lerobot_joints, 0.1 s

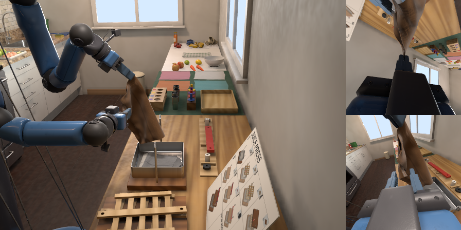R joints 7 2 91 84 -87 -87, 487 -45 281, 18 98 -11, 98 -18 0, 35. L joints -42 20 116 -46 -112 -133, 511 24 399, 59 36 -72, -53 85 -1, 2. Torso joints 842. Base. Camera 702 -1071 709, -3 92 -40, 100 2 -3
{"right_j1.pos": 7.3, "right_j2.pos": 2.1, "right_j3.pos": 90.9, "right_j4.pos": 83.7, "right_j5.pos": -87.1, "right_j6.pos": -86.6, "right_grip.pos": 38, "left_j1.pos": -42.4, "left_j2.pos": 19.7, "left_j3.pos": 116.2, "left_j4.pos": -46.3, "left_j5.pos": -112.4, "left_j6.pos": -133.3, "left_grip.pos": 3, "t1.pos": 842.2, "forward.pos": 0.0, "left.pos": 0.0, "turn_left.pos": 0.0}

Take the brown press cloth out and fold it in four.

{"right_j1.pos": 7.0, "right_j2.pos": 1.9, "right_j3.pos": 91.0, "right_j4.pos": 83.6, "right_j5.pos": -86.7, "right_j6.pos": -86.6, "right_grip.pos": 38, "left_j1.pos": -42.4, "left_j2.pos": 19.7, "left_j3.pos": 116.2, "left_j4.pos": -46.3, "left_j5.pos": -112.4, "left_j6.pos": -133.3, "left_grip.pos": 0, "t1.pos": 842.2, "forward.pos": 0.0, "left.pos": -0.1, "turn_left.pos": 0.0}
